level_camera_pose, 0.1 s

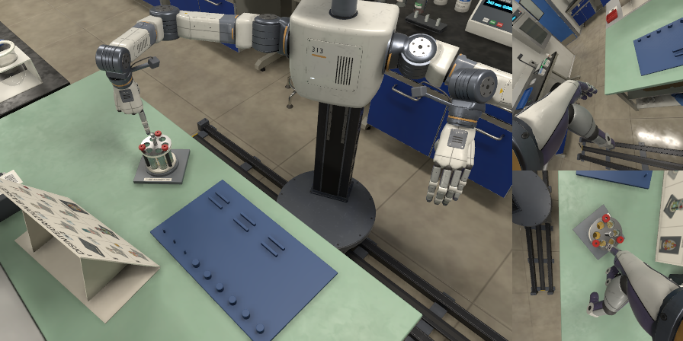R -414 810 1046, -13 67 73, 11 74 -66, 61, tips 15 17 107, 28 143 97, 5 41 64, -10 38 59, -21 38 54. L 374 750 635, 0 100 0, 37 0 93, 96, tips 15 12 123, 21 -105 124, 4 -107 125, -13 -106 122, -28 -105 102. Base. Camera 1008, -4 74 67, 100 6 0
R397703512487567573511574434061t500500500i500500500m500500500r500500500l500500500 L593688409500600500537500593096t500500500i500500500m500500500r500500500l500500500 B500500500

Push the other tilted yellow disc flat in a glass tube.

R398704512486567573513574434061i500501499l501500500 Lm500499500r500501500
